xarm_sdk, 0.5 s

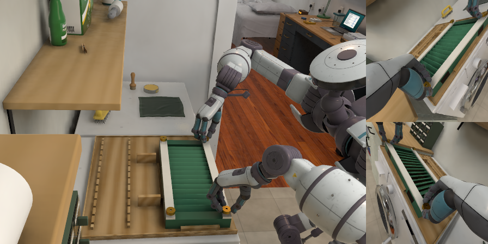R 570 -169 79, 2 2 -100, 82 58 3, 18, tips 21 39 152, 33 79 154, 8 77 153. L 578 244 80, 3 -1 -100, -90 44 -3, 18, tips 24 -39 153, 34 -74 154, 9 -80 154. Base. Camera 873 1059 825, -14 -87 -48, -99 12 7
right.set_servo_cartesian([570.1, -168.6, 79.3, 178.4, -0.4, 125.3])
right.set_gripper_position(132)
right.move_thumb(20.7, 39.0, 152.3)
right.move_index(33.1, 78.5, 154.1)
right.move_middle(8.3, 77.2, 152.9)
left.set_servo_cartesian([578.5, 244.1, 80.4, -178.3, 0.3, -116.3])
left.set_gripper_position(125)
left.move_thumb(23.6, -39.1, 153.0)
left.move_index(33.6, -74.4, 153.9)
left.move_middle(8.7, -79.7, 154.5)
base.move(0.0, 0.0, 0.0)

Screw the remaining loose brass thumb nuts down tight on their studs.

right.set_servo_cartesian([570.7, -166.7, 79.4, 178.3, 0.3, 79.7])
right.set_gripper_position(25)
right.move_thumb(23.7, 51.8, 149.3)
right.move_index(32.1, 71.3, 152.2)
right.move_middle(8.6, 73.0, 152.1)
left.set_servo_cartesian([579.7, 246.5, 80.0, -177.6, -0.5, -157.2])
left.set_gripper_position(31)
left.move_thumb(19.3, -42.4, 152.0)
left.move_index(33.1, -74.9, 153.9)
left.move_middle(8.7, -77.6, 153.5)
